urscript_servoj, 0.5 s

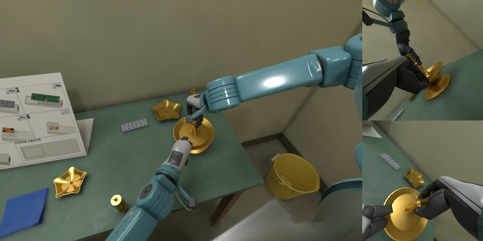R joints 97 62 -112 126 37 -65 88, 470 -262 119, 0 0 -100, 99 -12 0, 22, tips 15 26 124, 21 63 125, 5 63 125. L joints 22 -1 -63 90 -31 -25 44, 411 -204 62, 45 -49 -75, -51 54 -67, 0, tips 14 -42 123, 21 -51 125, 4 -50 125. Torso joints 300. Base. Head -28 49. Camera 140 -36 572, 58 -31 -75, -46 -89 0
servoj([1.6919, 1.0780, -1.9522, 2.1914, 0.6509, -1.1421, 1.5291]) # right
rq_move(197) # right
set_thumb([0.015, 0.026, 0.124]) # right
set_index([0.021, 0.063, 0.125]) # right
set_middle([0.005, 0.063, 0.125]) # right
servoj([0.3818, -0.0248, -1.1049, 1.5639, -0.5358, -0.4381, 0.7624]) # left
rq_move(255) # left
set_thumb([0.014, -0.042, 0.123]) # left
set_index([0.021, -0.051, 0.125]) # left
set_middle([0.004, -0.050, 0.125]) # left
set_torso([0.300])
set_base([0.000, 0.000, 0.0000])
set_head([-0.4831, 0.8514])

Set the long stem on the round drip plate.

servoj([1.5588, 0.7226, -1.7555, 1.9373, 0.9636, -1.8561, 2.4506]) # right
rq_move(236) # right
set_thumb([0.019, 0.057, 0.113]) # right
set_index([0.020, 0.044, 0.118]) # right
set_middle([0.005, 0.051, 0.120]) # right
servoj([0.3814, -0.0268, -1.1030, 1.5568, -0.5378, -0.4320, 0.7645]) # left
set_thumb([0.016, -0.044, 0.122]) # left
set_index([0.020, -0.047, 0.124]) # left
set_middle([0.004, -0.049, 0.124]) # left
set_torso([0.301])
